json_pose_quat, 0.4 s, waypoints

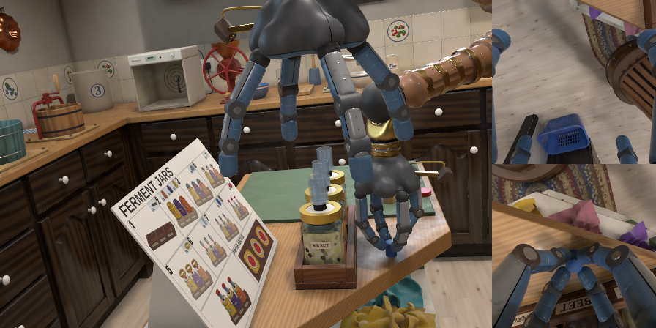R 463 -121 35, 0 0 -100, 100 -4 0, 20, tips 0 -19 180, 19 0 180, 0 20 180, -20 0 179. L 711 193 344, 0 0 -100, 0 -100 0, 195, tips 0 110 179, 110 0 179, 0 -110 179, -110 0 179. Base. Camera 912 736 491, -19 -94 -26, -96 24 -14
{"right": {"position": [0.463, -0.121, 0.035], "rotation": [0.000, 0.720, 0.693, 0.003], "gripper": 0.020, "thumb": [0.000, -0.019, 0.180], "index": [0.019, 0.000, 0.180], "middle": [0.000, 0.020, 0.180], "ring": [-0.020, 0.000, 0.179]}, "left": {"position": [0.711, 0.193, 0.344], "rotation": [0.000, -1.000, 0.000, 0.001], "gripper": 0.195, "thumb": [0.000, 0.110, 0.179], "index": [0.110, 0.000, 0.179], "middle": [0.000, -0.110, 0.179], "ring": [-0.110, 0.000, 0.179]}, "base": [0.000, 0.000, 0.000]}

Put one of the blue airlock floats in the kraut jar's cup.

{"right": {"position": [0.476, -0.121, 0.096], "gripper": 0.002, "thumb": [0.000, -0.008, 0.175], "index": [0.005, 0.000, 0.172], "middle": [0.000, 0.005, 0.172], "ring": [-0.008, 0.000, 0.173]}, "left": {"position": [0.712, 0.193, 0.344], "rotation": [0.001, -1.000, 0.000, 0.001]}}
